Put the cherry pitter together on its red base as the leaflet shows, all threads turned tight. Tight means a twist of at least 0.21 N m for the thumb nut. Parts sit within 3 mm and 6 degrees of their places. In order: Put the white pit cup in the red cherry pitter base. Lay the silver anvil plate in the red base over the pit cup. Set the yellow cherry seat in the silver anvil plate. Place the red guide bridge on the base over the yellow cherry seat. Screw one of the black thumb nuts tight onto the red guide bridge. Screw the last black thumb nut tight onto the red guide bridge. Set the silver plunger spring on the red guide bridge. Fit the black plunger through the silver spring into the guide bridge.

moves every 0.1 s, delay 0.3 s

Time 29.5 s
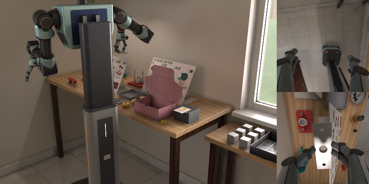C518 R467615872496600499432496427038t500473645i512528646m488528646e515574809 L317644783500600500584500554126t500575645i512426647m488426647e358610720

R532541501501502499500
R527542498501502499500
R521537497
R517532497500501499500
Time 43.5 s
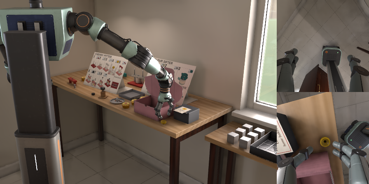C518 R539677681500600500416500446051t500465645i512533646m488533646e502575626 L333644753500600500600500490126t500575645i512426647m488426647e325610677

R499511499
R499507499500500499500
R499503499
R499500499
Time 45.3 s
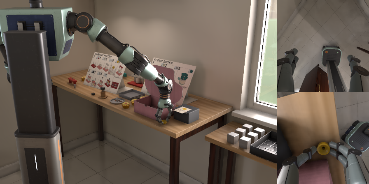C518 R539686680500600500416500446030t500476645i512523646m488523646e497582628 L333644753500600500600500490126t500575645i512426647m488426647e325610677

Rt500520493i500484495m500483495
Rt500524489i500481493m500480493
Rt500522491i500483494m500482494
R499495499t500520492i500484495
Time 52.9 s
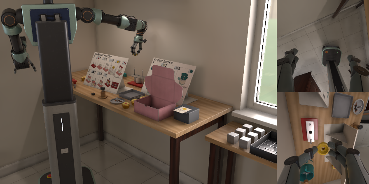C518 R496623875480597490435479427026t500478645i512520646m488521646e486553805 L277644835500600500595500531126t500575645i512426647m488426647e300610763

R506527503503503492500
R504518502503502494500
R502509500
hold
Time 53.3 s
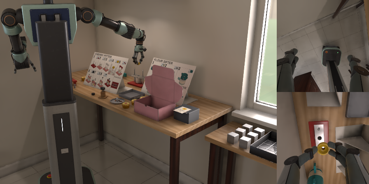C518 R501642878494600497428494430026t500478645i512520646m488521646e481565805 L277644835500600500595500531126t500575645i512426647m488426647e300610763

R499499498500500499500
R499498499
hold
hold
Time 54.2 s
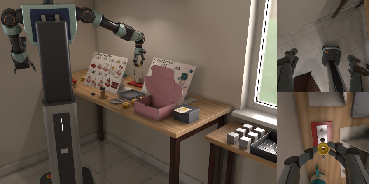C518 R502646879499600499427498431026t500478645i512520646m488521646e479569805 L277644835500600500595500531126t500575645i512426647m488426647e300610763

R498506501
R498508501
R499515499
R499523499
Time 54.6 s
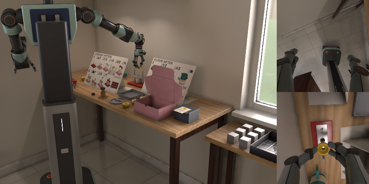C518 R501649880499600499427498431026t500478645i512520646m488521646e477572807 L277644835500600500595500531126t500575645i512426647m488426647e300610763

R499528499
R499527499
R499519499
R499509499
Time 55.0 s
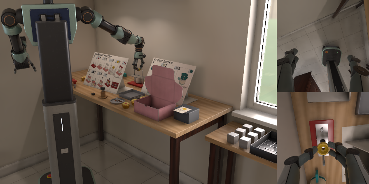C518 R501656880499600499427498431026t500478645i512520646m488521646e473576810 L277644835500600500595500531126t500575645i512426647m488426647e300610763

R499505498
R499505497
hold
hold
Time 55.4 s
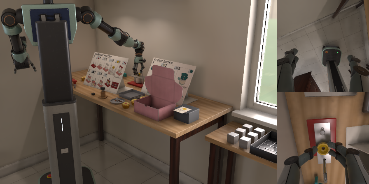C518 R501664881499600498427498431026t500478645i512520646m488521646e467579815 L277644835500600500595500531126t500575645i512426647m488426647e300610763

hold
R499499499
R499496498
R499495498
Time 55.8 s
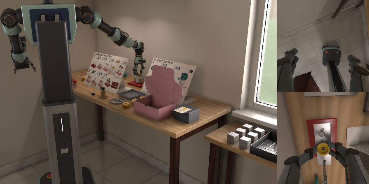C518 R501666880499600499427499431025t500478645i512520646m488521646e466579816 L277644835500600500595500531126t500575645i512426647m488426647e300610763

hold
R499498498
R499500497
R499502498
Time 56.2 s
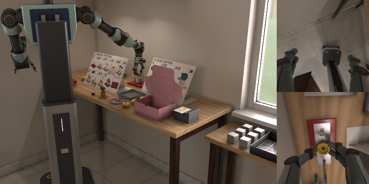C518 R501665880499600499427498431025t500478645i512520646m488521646e467579814 L277644835500600500595500531126t500575645i512426647m488426647e300610763

R499503498
R499502499
hold
hold
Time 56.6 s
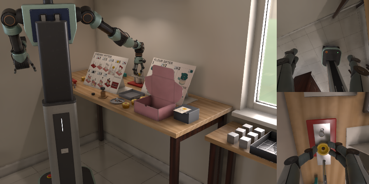C518 R501666880499600499427498431025t500478645i512520646m488521646e467579815 L277644835500600500595500531126t500575645i512426647m488426647e300610763

hold
Rt500506498i500496499m500495499
Rt500501500i500500501m500499500
Rt500499500i500502500m500502500
Rt500498500i500503500m500503500
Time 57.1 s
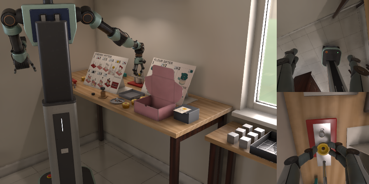C518 R501666880499600499427498431026t500478645i512520646m488521646e466579816 L277644835500600500595500531126t500575645i512426647m488426647e300610763

Rt500497500i500504500m500504500
Rt500493500i500509500m500507500
R499498498i500510500m500508500
Ri500509500m500506500
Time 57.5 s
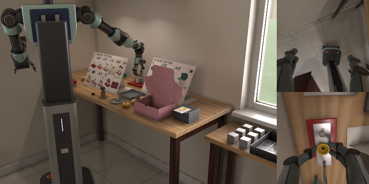C518 R501666880499600499427498431030t500476645i512522646m488523646e466579816 L277644835500600500595500531126t500575645i512426647m488426647e300610763

Ri500503500m500502500
Ri500499500
hold
Rm500499500
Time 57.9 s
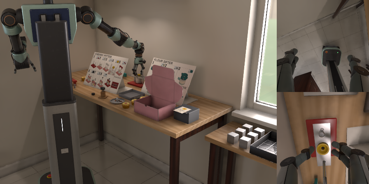C518 R501666880499600499427498431045t500469645i512531646m488531646e466579815 L277644835500600500595500531126t500575645i512426647m488426647e300610763

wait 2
R499491498t500499500i500501500m500501500
R499482498
R500472498
R499464498
R492456500
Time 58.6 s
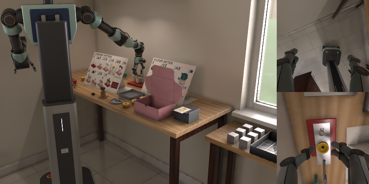C518 R501664880499600499427498431045t500469645i512530646m488530646e467579814 L277644835500600500595500531126t500575645i512426647m488426647e300610763

R482451503501501501500
R470454506
R462458508501501500500
R458462509501501500500
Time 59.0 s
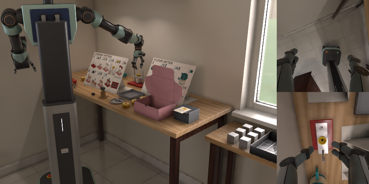C518 R499649881499600499427499431046t500468645i512531646m488531646e476574808 L277644835500600500595500531126t500575645i512426647m488426647e300610763

R457462509
R457464507502501501500
R455465504502502501500
R453469501502502501500
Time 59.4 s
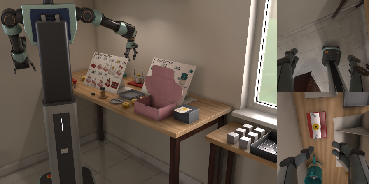C518 R484632885500600501426500432046t500468645i512531646m488531646e481566805 L277644835500600500595500531126t500575645i512426647m488426647e300610763

R451472500502501501500
R448478498502501502500
R447484497503502502500
R445491495503502502500
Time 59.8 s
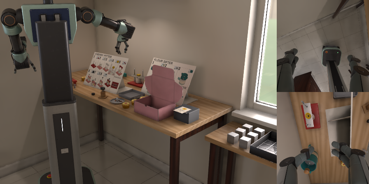C518 R464618887499600504425502434046t500468645i512531646m488531646e481565807 L277644835500600500595500531126t500575645i512426647m488426647e300610763

R444497493503501502500t500498500i500502500m500502500
R444505493502501502500
R446511494502502501500
R447516495502502501500
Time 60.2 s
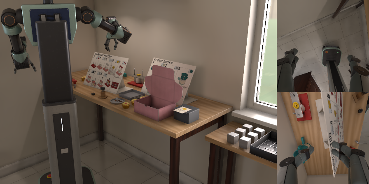C518 R441613887497600508423502436046t500468645i512531646m488531646e474574810 L277644835500600500595500531126t500575645i512426647m488426647e300610763

R448519496502501501500
R449523497501501501500
R450525499501501501500
R451528501
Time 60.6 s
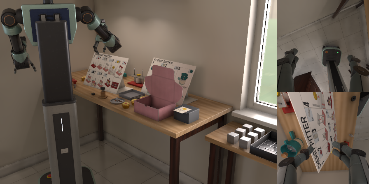C518 R419618885495599511422503438049t500466645i512532646m488533646e455591813 L277644835500600500595500531126t500575645i512426647m488426647e300610763

R452529503500501500500
R454530504
R454530505499502500500
R454531506499502499500
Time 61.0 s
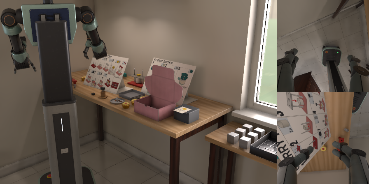C518 R400628886494599512421502439049t500466645i512533646m488533646e429604811 L277644835500600500595500531126t500575645i512426647m488426647e301610763

R455531507498502499500
R456532507497502499500
R457532507497502498500
R462528507496502498500
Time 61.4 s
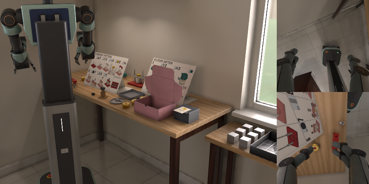C518 R378643889495599509419502441049t500466645i512533646m488533646e407605809 L277644835500600500595500531126t500575645i512426647m488426647e301610763

R469522505496501498500
R478516504497501499500
R484511502498501499500
R492505501
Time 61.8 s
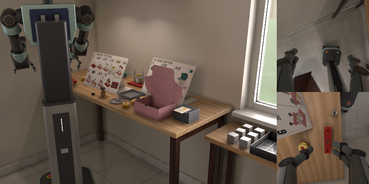C518 R361656892498600503418500443049t500466645i512533646m488533646e392599815 L276644835500600500595500531126t500575645i512426647m488426647e301610763

hold
hold
hold
hold
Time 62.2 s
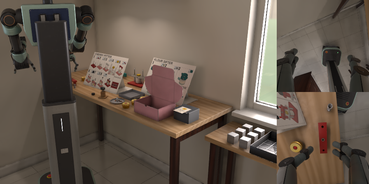C518 R355661893500600500417500444049t500466645i512533646m488533646e387594820 L276644835500600500595500531126t500575645i512426647m488426647e301610763

hold
hold
R501499499
R502500499
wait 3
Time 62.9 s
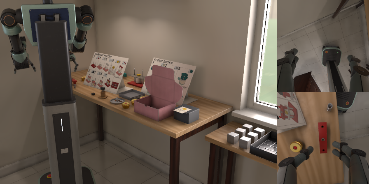C518 R355661893500600500417500444049t500466645i512533646m488533646e387594820 L276644835500600500595500531126t500575645i512426647m488426647e300610763

R501501499 L500501499
R501507499e500507503 L500508499e499508502
R501514499e500515503 L501515499e499517502
R500518499e500519502 L501518499e500520502
R500514499e500514502 L500513500e499515502
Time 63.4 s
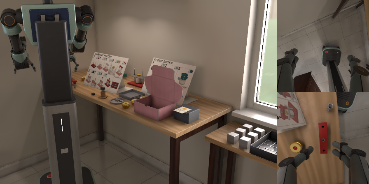C518 R355661893500600500417500444049t500466645i512533646m488533646e387594820 L277644835500600500595500531126t500575645i512426647m488426647e300610763

Re500506502 L500506499e499507502
hold
L501499498
hold
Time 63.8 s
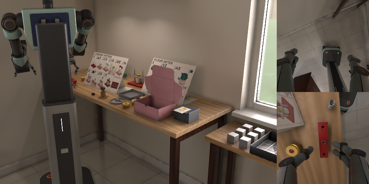C518 R356668893500600500417500444049t500466645i512533646m488533646e387601820 L276651835500600500595500531126t500575645i512426647m488426647e300617763

hold
R501503499
R501507498500501500500
R501512497
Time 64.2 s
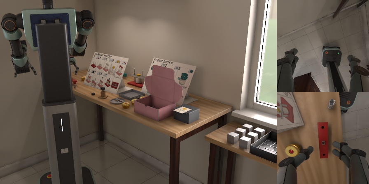C518 R356669893500600500417500444049t500466645i512533646m488533646e387601820 L276651835500600500595500531126t500575645i512426647m488426647e300617763

R501515497
R501516497
R501516498
R501512499500500500500
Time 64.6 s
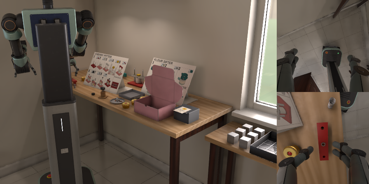C518 R356672893500600500417500445049t500466645i512533646m488533646e387601820 L276651835500600500595500531126t500575645i512426647m488426647e300617763

R501509499
hold
hold
hold
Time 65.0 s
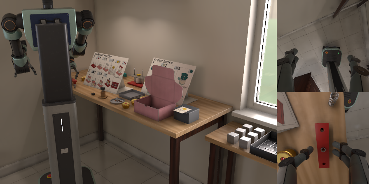C518 R356679892500600500417500444049t500466645i512533646m488533646e387600822 L276651835500600500595500531126t500575645i512426647m488426647e300617763

hold
Rt500508500i500492500m500492500
Rt500512500i500488500m500488500
Rt500512500i500488500m500489500
Rt500503499i500498500m500498500
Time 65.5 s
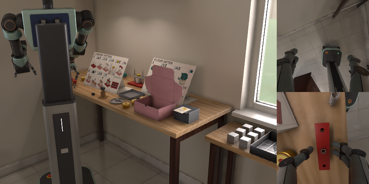C518 R356680892500600500417500445049t500466645i512533646m488533646e387600822 L276651835500600500595500531126t500575645i512426647m488426647e300617763

Rt500510497i500493498m500493498
Rt500518492i500487495m500487495
R501496499t500523491i500483494m500483494
R500490499t500521491i500483494m500483494
R504482498500500501500t500523491i500481494m500481494
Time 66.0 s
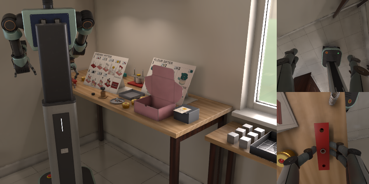C518 R356680892500600500417500445030t500476645i512524647m488524647e387600822 L276651835500600500595500531126t500575645i512426647m488426647e300617763

R509475498501499502500t500522491
R520472497502499503500
R531469495502498505500
R540468493502498506500t500521491i500482494m500482494
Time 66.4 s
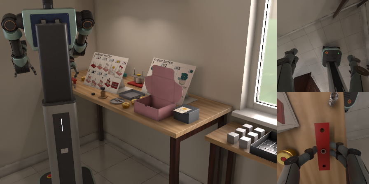C518 R356677892499600500417499445026t500479644i512522646m488522646e388601821 L276651835500600500595500531126t500575645i512426647m488426647e300617763

R543466492502498505500t500520492i500483494m500483494
R542466492501498504500
R542465492501498503500t500519492
R542464492m500484495
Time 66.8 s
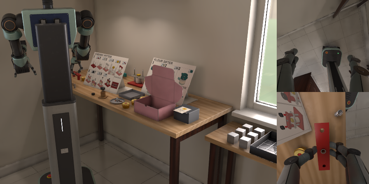C518 R368664891493600503418496443026t500479644i512522646m488522646e398609813 L276651835500600500595500531126t500575645i512426647m488426647e300617763

R541464492500499502500i500484495
R541464492500499502500t500519493
R542463492500499501500
R542463493500499501500
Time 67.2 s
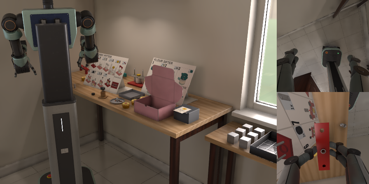C518 R386650887488599505420494440026t500479645i512522646m488522646e415613811 L277651835500600500595500531126t500575645i512426647m488426647e300617763

R541462495
R540462496499499500500
R540461496499498500500
R540462497t500518493i500485495m500485495
